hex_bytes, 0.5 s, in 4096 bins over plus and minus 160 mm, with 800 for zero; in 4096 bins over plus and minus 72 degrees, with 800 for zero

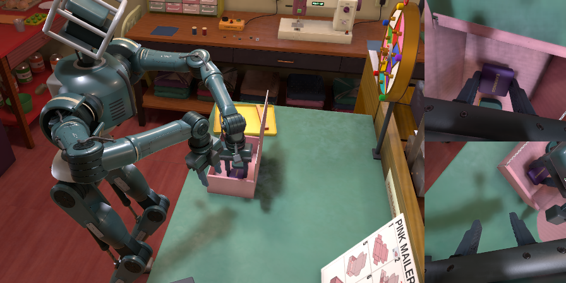R -7 826 928, 21 97 10, 65 -21 73, 50. L 81 948 1078, 7 100 0, -98 7 20, 49. Base. Camera 1848, 0 60 80, 100 1 0

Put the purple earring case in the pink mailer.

8008008008008008008B380F8148DF800800800948800800800
